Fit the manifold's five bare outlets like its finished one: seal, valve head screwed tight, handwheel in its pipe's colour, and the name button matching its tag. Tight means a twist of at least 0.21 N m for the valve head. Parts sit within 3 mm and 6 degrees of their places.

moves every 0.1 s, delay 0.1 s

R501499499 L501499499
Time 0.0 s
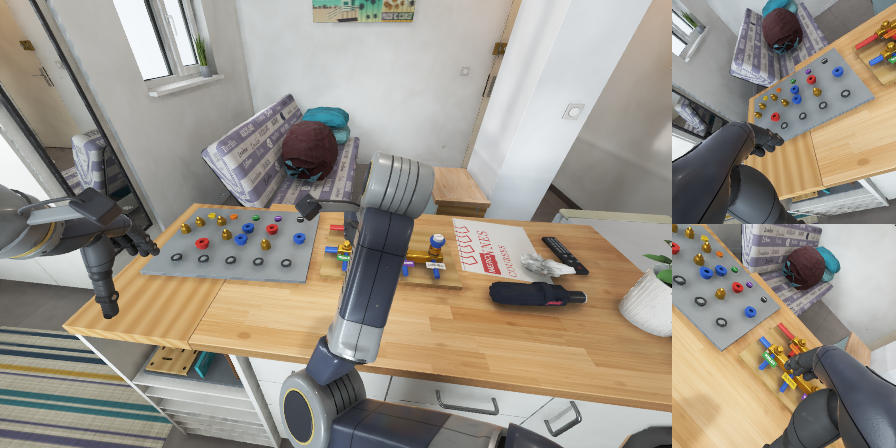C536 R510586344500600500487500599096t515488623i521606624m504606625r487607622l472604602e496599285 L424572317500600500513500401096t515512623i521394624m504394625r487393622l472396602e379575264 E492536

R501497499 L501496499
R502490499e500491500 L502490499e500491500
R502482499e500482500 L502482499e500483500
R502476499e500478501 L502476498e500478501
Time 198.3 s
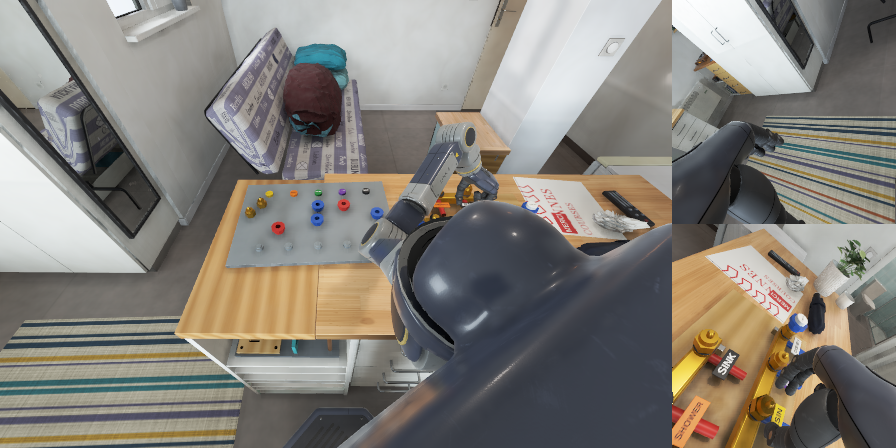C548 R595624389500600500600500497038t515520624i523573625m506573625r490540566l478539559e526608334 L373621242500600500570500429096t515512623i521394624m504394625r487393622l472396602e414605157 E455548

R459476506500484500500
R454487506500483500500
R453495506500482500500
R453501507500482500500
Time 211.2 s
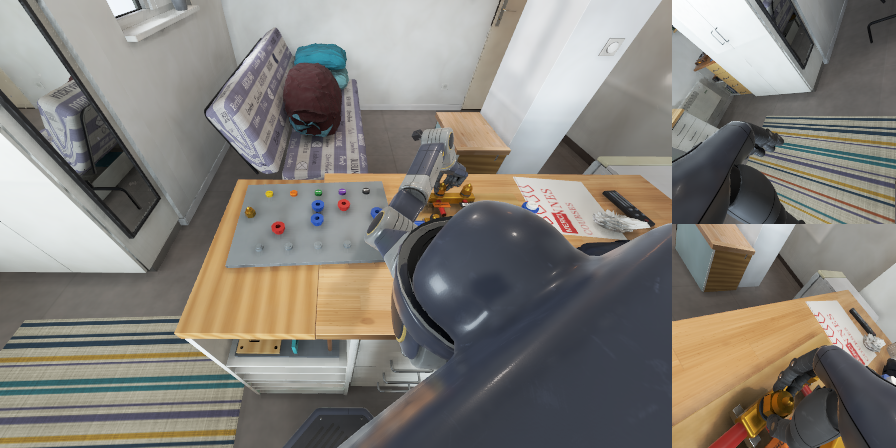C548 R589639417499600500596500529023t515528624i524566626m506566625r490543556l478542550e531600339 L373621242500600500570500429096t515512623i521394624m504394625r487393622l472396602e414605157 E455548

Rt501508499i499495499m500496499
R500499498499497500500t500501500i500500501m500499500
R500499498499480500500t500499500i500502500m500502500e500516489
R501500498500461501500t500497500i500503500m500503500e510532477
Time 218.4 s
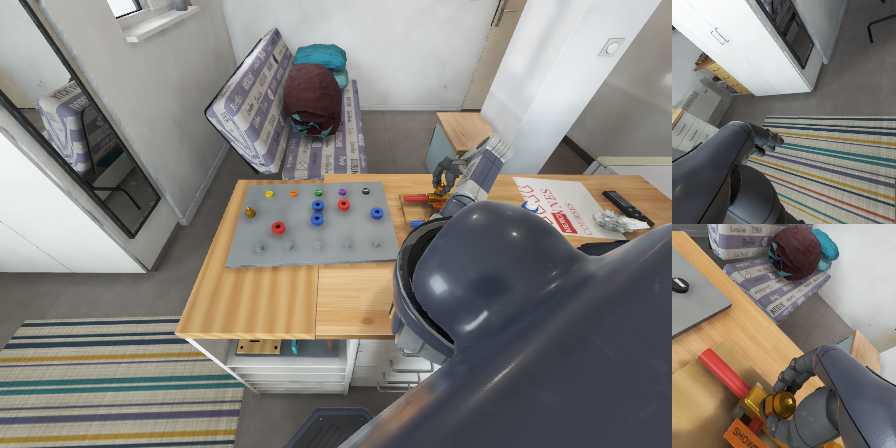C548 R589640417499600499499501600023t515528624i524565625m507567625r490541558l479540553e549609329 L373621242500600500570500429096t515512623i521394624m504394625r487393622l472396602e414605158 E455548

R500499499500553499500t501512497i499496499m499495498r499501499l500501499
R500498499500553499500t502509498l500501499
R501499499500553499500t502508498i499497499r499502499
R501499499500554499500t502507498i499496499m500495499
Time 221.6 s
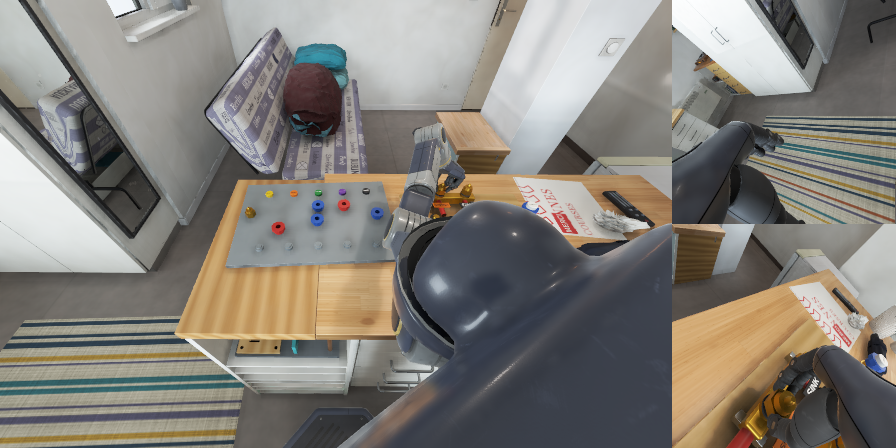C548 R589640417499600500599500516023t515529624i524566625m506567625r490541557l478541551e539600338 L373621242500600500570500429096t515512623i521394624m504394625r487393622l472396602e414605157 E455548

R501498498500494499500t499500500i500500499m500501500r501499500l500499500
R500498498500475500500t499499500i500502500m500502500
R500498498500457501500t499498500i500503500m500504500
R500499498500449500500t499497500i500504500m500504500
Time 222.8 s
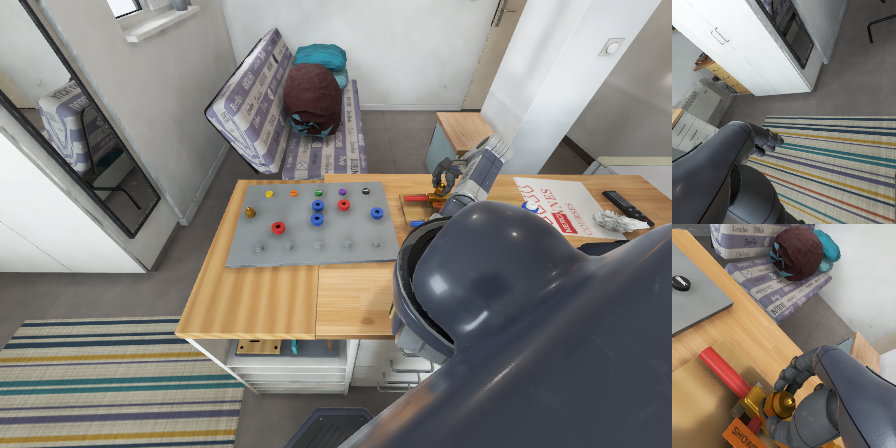C548 R589640417501600500468500595027t515526624i523568625m506568625r490540566l479539560e557600333 L373621242500600500570500429096t515512623i521394624m504394625r487393622l472396602e414605157 E455548

R499498499500503501500t501512497i500497499m500496498r500500497l500500498
R500499499500521501500t501517495i499495498m500494497l501500497
R499499499500540500500i499495499r500500497
R499499499500551500500t501516496i499495499m499492498r500500497l501501497
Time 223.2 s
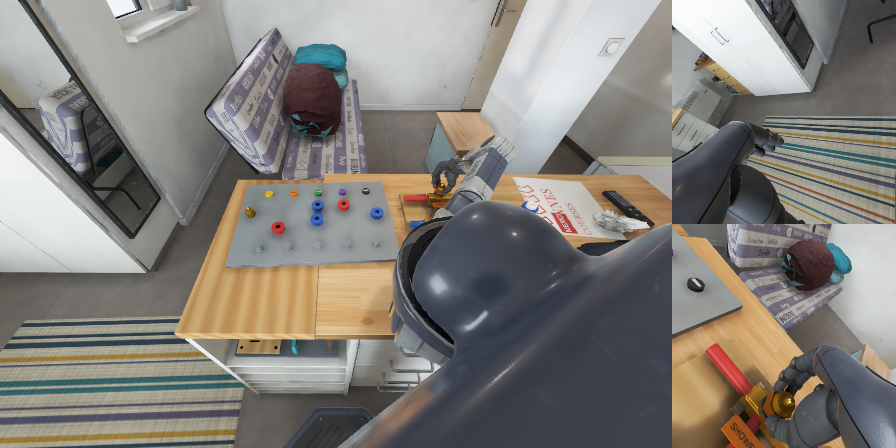C548 R589640417500600499484500599023t515528624i523566624m506567624r490540564l479539558e552606330 L373621242500600500570500429096t515512623i521394624m504394625r487393622l472396602e414605158 E455548

R500499499500553500500
R500498499500553499500i500494499r500500497l500500498
R500499499500553499500t502514496m500491497r500500497l500500498
R501499499500553500500
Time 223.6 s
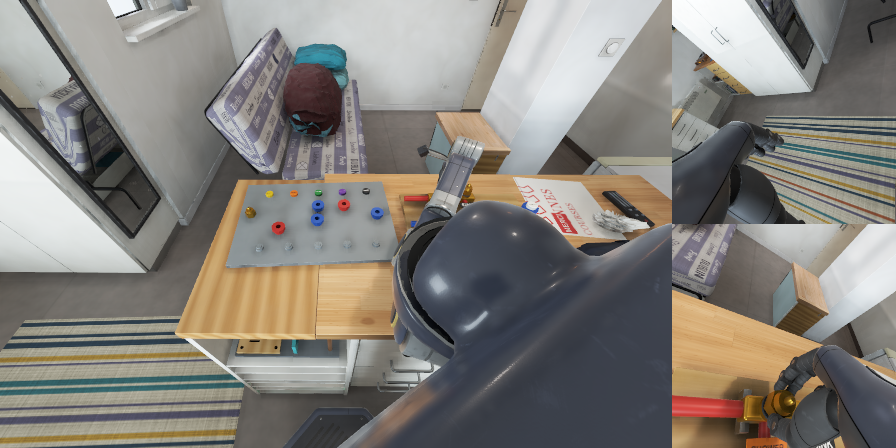C548 R589640417499600500559501580023t515530624i524567625m506568625r490540560l479540555e541611329 L373621242500600500570500429096t515512623i521394624m504394625r487393622l472396602e414605157 E455548

R501499499500554500500t502512497r500501497l500501498
R500499499500549499500t501511497i499495499m500492498l500501498
R500498498499532498500t501511497m500493498
R500498498499515499500t500507498i499497499m500496498
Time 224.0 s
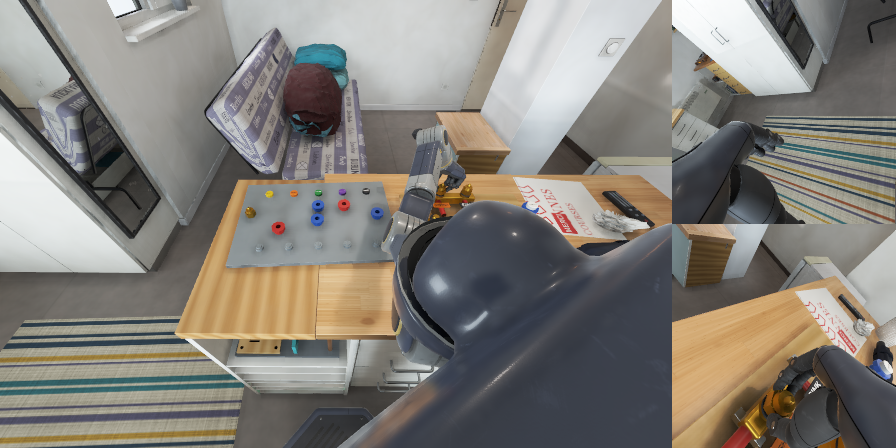C548 R589640417500600500598500519023t515529624i524567625m506568625r490541557l479541552e539601338 L373621242500600500570500429096t515512623i521394624m504394625r487393622l472396602e414605157 E455548

R501498498500500500500t500501500i500499500m500499500r500500501l500500501
R501499498500483501500t500499500i500501500m500501500
R500499498500464501500t500498500i500503500m500503500
R500499498500451500500t499497500i500504500m500504500
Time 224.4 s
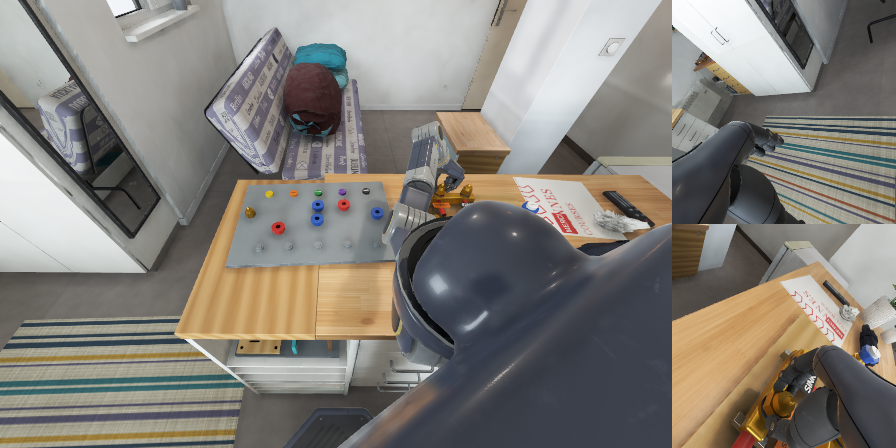C548 R589640417499600500595501531026t516527624i524568625m506568625r490541558l478541553e539606334 L373621242500600500570500429096t515512623i521394624m504394625r487393622l472396602e414605157 E455548

R500499498501447500500e511522479
R500499499501447500500t500496500r500499501l500499501
R501499500501447500500t500497500r500500503l500500502
R501499500501447501500t500504500i500496500m500495500r500499508l501499507
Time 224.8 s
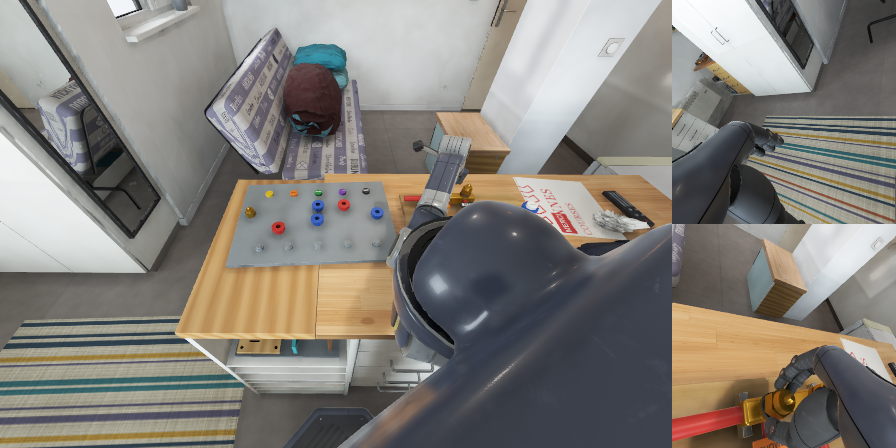C548 R589640417500600499545501590033t516524624i524571625m506572625r490540559l478540553e545611329 L373621242500600500570500429096t515512623i521394624m504394625r487393622l472396602e414605158 E455548

R500499499500447501500r500500507l501499506
R500498499501450501500i500496500m500495500
R500498499501464501500t500502499i499500500m500499499
R500498499501480501500t500508497i499498499m500497498r500500498l500500498
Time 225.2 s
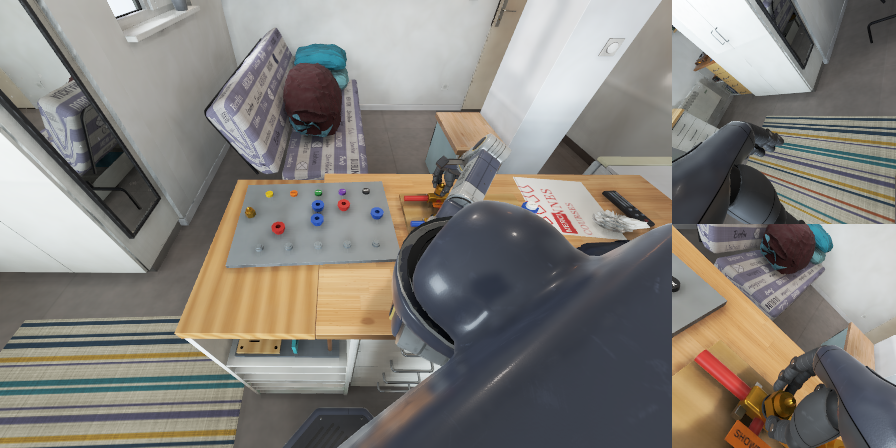C548 R589640417500600499471501596026t516526625i524567625m506568626r490540566l479539560e557600332 L373621242500600500570500429096t515512623i521394624m504394625r487393622l472396602e414605157 E455548

R500498499501492501500t500515496i499495499m500494498r500500497
Rt499517496i500494499m500494498l501500497
Rm500493498r500500497l501501497
R500498500500500500500i499494499m499492498r500500497
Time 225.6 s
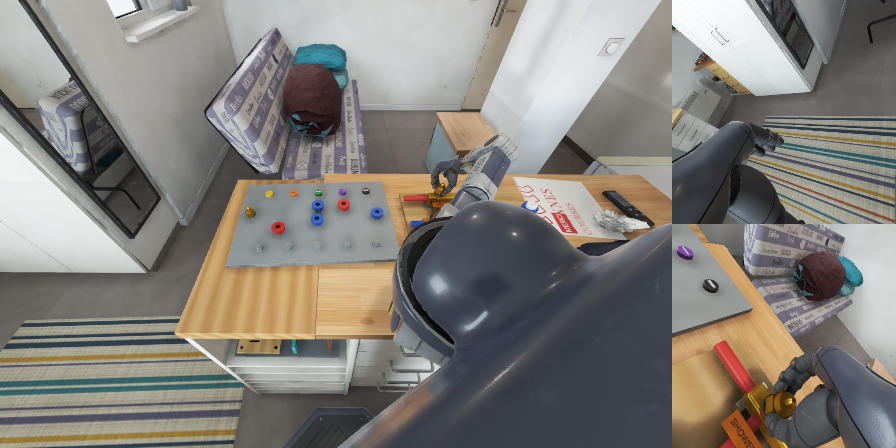C548 R589640417500600500460500592023t517529624i524566625m506567625r490540563l479539557e559598333 L373621242500600500570500429096t515512623i521394624m504394625r487393622l472396602e414605158 E455548

Rl500500498
Rt498513496i499496499m500493498r500500497l500500498
R500498500500501500500t497509497i500498499m500496498l500500498
R500498500500507500500t497506498i500499499m500497499r500501497l500501498
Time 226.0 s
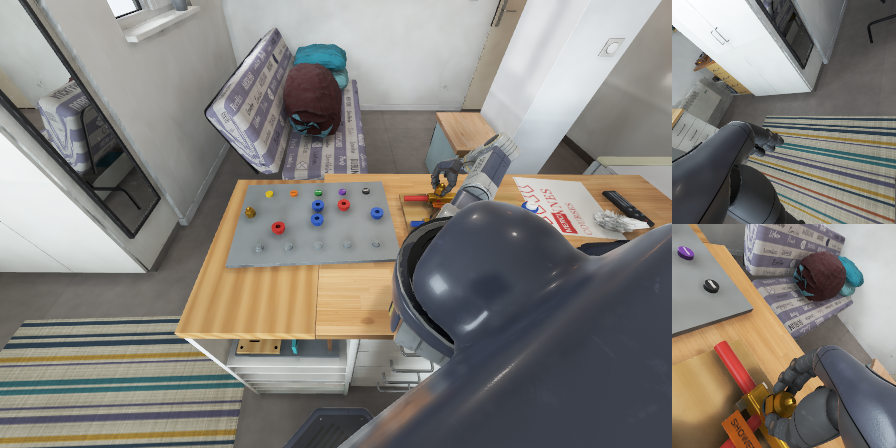C548 R589640417500600500460500592023t517528624i523565625m506567625r491540560l479540554e559598333 L373621242500600500570500429096t515512623i521394624m504394625r487393622l472396602e414605158 E455548

R500499500500516500500t497505499i500501500m500498499
R501499499500533500500t498508498i500499500m500497499r499501499l500501499
R501499499500548500500t500513496i500497499m500495498r499501499
R500499499500552500500t502514496i499495499m500493498l500501499
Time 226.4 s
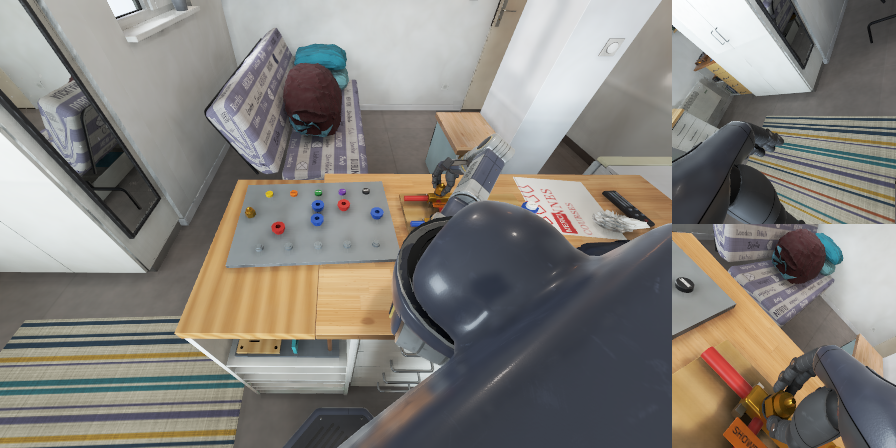C548 R589640417499600499496501600024t514528624i524566625m506568625r490541558l479541552e550608329 L373621242500600500570500429096t515512623i521394624m504394625r487393622l472396602e414605158 E455548

R500499499500552499500i499494499r500501499
R500499499500552499500t502515496i499493498m500491497r500501499
R500499499500553500500l500500499
R501499498499554500500t502514496i499494498r500501499
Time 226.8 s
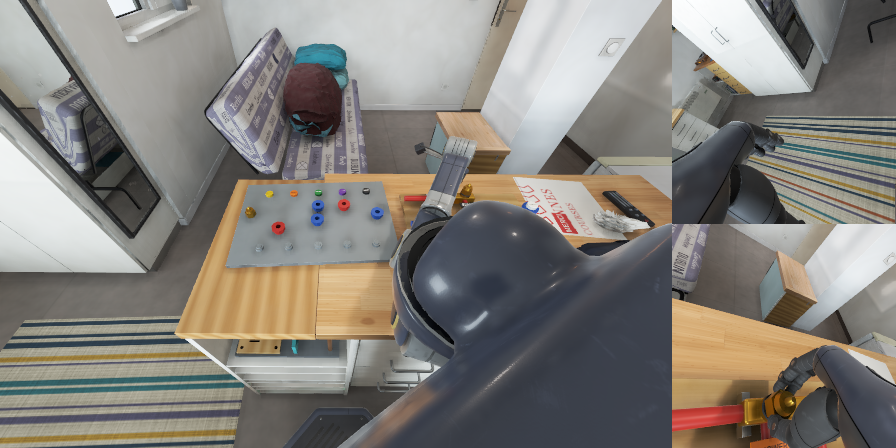C548 R589640417499600500569500573023t514529624i524566625m507568625r490542557l478542552e540610330 L373621242500600500570500429096t515512623i521394624m504394625r487393622l472396602e414605157 E455548

R501499498499552499500t502513497m499492498
R501498498500539499500
R500498497500522500500t501510498i499495499m499494498
R500498497500505500500t500504499i500498500m500498499
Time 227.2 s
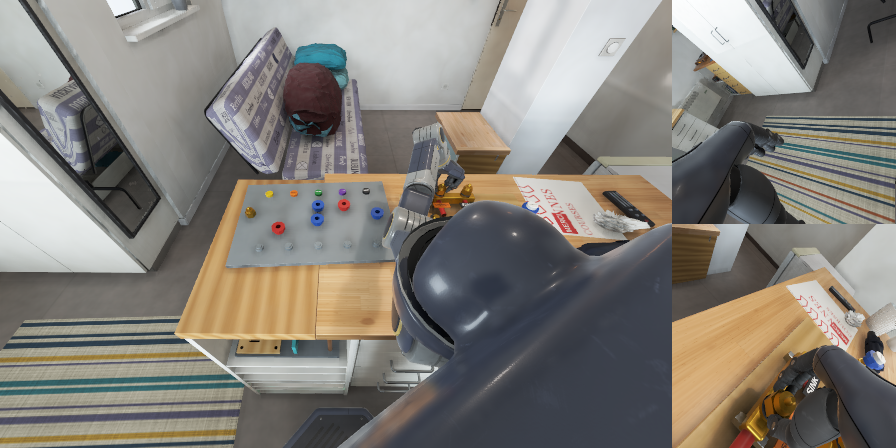C548 R589640417500600501599500515023t515529624i524566625m506567625r490543556l478542551e539600338 L373621242500600500570500429096t515512623i521394624m504394625r487393622l472396602e414605157 E455548

R500498497499491500500t499500500i500501500m501501500
R500499498499472500500t499498500i500502500m501502500
R500499498500456501500t499497500i500503500m500503500
R500499497501449501500i500503500m500504500
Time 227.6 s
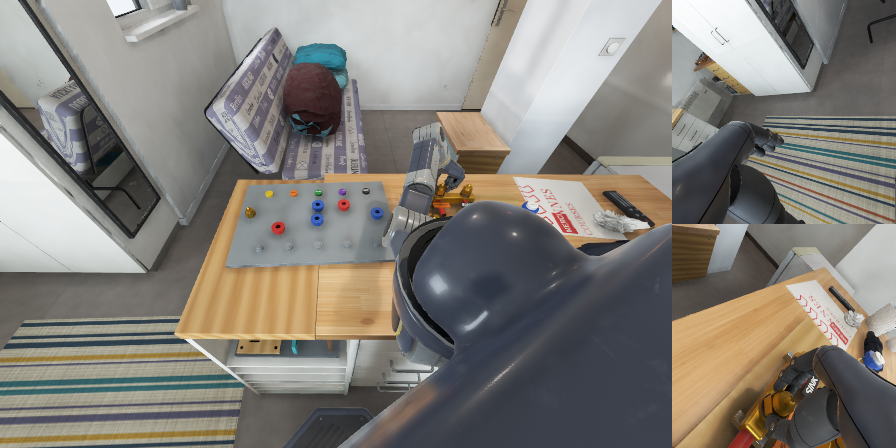C548 R589640417500600499592501540027t515526624i524568625m507569626r490543556l478542551e539608333 L373621242500600500570500429096t515512623i521394624m504394625r487393622l472396602e414605157 E455548

R500499498501447500500t500498500
R501499500501447500500m500501500
R501499500501447500500t500501500m499498500r500499502l500499502
R501499499501446500500t500503500i500496500m499494500r500497510l501497509
